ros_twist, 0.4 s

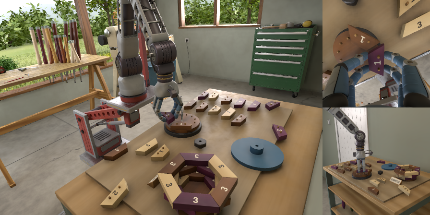R 706 -182 88, 0 1 -100, -50 -87 -1, 32, tips 18 -24 146, 18 24 146, -18 24 146, -18 -24 146. Base. Camera 1175 -736 472, -61 67 -43, 76 64 -8

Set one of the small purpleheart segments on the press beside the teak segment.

twist: {linear: {x: 0.006, y: 0.009, z: -0.017}, angular: {x: 0.04, y: -0.03, z: 0.00}}
gripper: {position: 0.016}
thumb: {thumb_x: 0.000, thumb_y: 0.000, thumb_z: 0.000}
index: {index_x: 0.000, index_y: 0.000, index_z: 0.000}
middle: {middle_x: 0.000, middle_y: 0.000, middle_z: 0.000}
ring: {ring_x: 0.000, ring_y: 0.000, ring_z: 0.000}
cmd_vel: {linear: {x: 0.000, y: 0.000}, angular: {z: 0.000}}
